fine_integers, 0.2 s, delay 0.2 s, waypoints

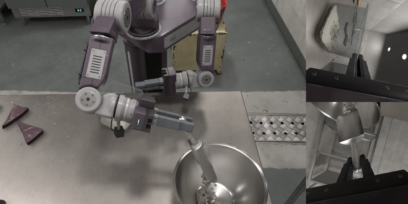R 529 -456 277, 75 61 -25, -65 61 -46, 21. L 191 -348 114, -57 -82 1, 0 1 100, 4. Camera 801 -807 842, -51 44 -73, 69 72 -5
52865,-45584,27673,-10104,15243,1314,2146,19137,-34779,11395,15131,-4701,-4700,390

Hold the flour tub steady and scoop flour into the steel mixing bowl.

51007,-47936,25383,-8252,13769,1836,1203,19074,-34697,11221,15184,-4694,-4702,453
